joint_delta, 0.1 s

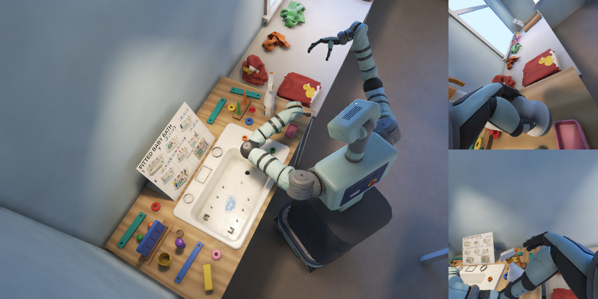R joints 69 49 4 78 136 -111 75, 550 -216 461, -30 83 -47, 94 35 0, 81, tips 12 -9 103, 18 88 104, 3 89 106. L joints 77 32 -58 109 78 -101 89, 483 -36 184, 1 0 -100, -88 47 -1, 20, tips 12 -23 104, 20 -56 105, 4 -55 105. Torso joints 225. Base. Camera -210 664 1597, 44 -18 -88, -51 -86 -8

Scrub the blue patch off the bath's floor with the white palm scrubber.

R500501500500500500500500t500500500i500500500m500500500 L476598550588575532394485t503472489i498519493m500510496
